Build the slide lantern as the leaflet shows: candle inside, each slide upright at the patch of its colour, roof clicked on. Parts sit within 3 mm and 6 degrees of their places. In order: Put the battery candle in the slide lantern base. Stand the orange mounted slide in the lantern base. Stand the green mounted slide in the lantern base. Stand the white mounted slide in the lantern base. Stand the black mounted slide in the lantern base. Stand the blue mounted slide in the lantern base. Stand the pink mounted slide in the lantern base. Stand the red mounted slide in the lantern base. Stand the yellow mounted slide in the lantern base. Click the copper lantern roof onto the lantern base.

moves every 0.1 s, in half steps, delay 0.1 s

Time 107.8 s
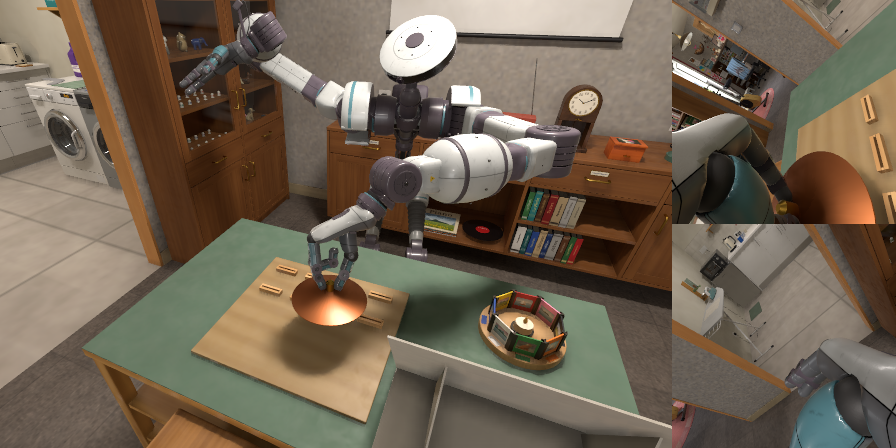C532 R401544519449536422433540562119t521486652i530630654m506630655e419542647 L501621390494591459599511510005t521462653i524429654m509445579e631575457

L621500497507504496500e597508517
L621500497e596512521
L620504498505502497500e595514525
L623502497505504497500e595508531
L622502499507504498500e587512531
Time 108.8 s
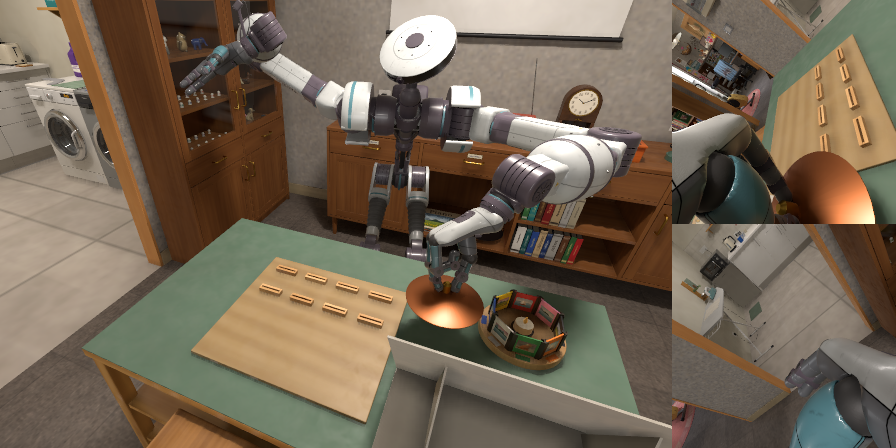C532 R401544519449536422433540562119t521486652i530630654m506630655e419543647 L562621389495593465600507505005t521462653i524429654m509445579e679581472

L623502497e572516548
L622504499e566516546
L620504498502502501500e565518550
L612504498500504500500e558512548
L602508498e547510541
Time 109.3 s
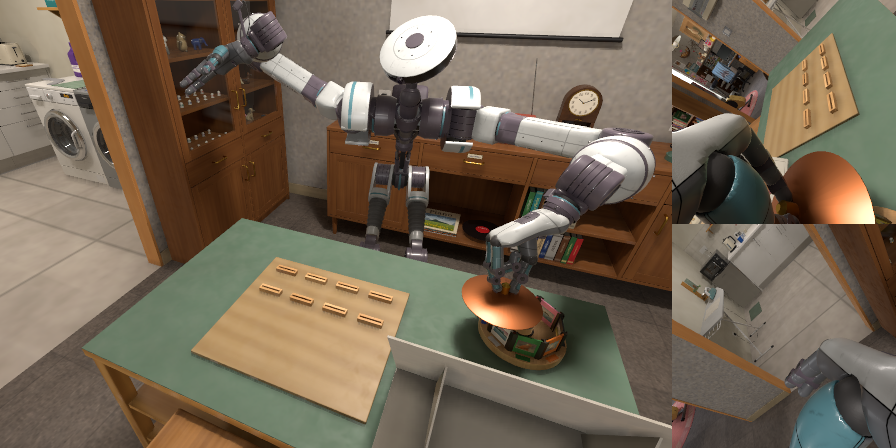C532 R401544519449536422433540562119t521486652i530630654m506630655e419543647 L593622388494594465600508503005t521462653i524429654m509445579e698584484

L573514498e532510529
L542518499e518508517
L517514498
L504506499
hold
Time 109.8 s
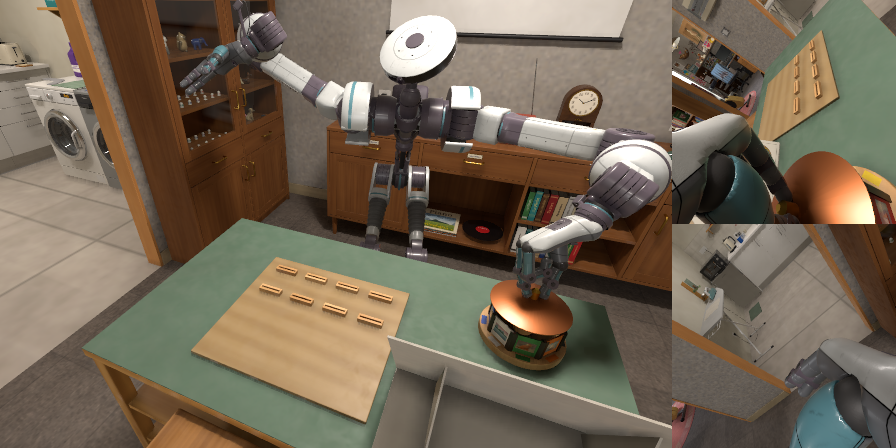C532 R401544519449536422433540563119t521486652i530630654m506630655e419542647 L607625388494594465600507502005t521462653i524429654m509445579e705587491

hold
L501506498
L503514497
L503518497
L502518499
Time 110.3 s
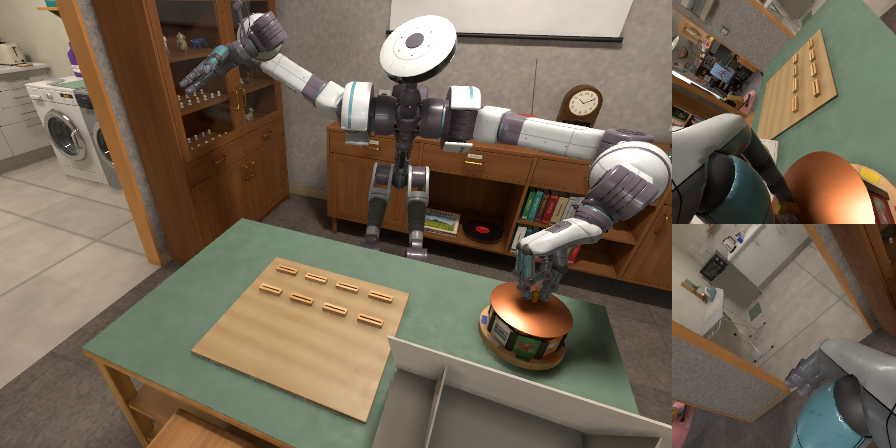C532 R401544519449536422433540563119t521486652i530630654m506630655e419542647 L607627388494594466600507502005t521462653i524429654m509445579e705587491

L500516500
L500516500
L499514498
L499514496
L499518496
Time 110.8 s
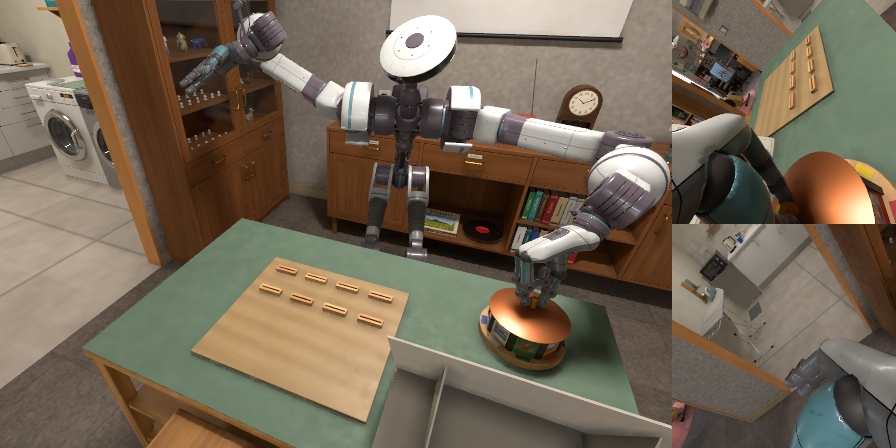C532 R401544519449536422433540563119t521486652i530630654m506630655e419542647 L607630387494594465600507502005t521462653i524429654m509445579e705589491

L500522494
L498528491
L499532489
hold
L501532490
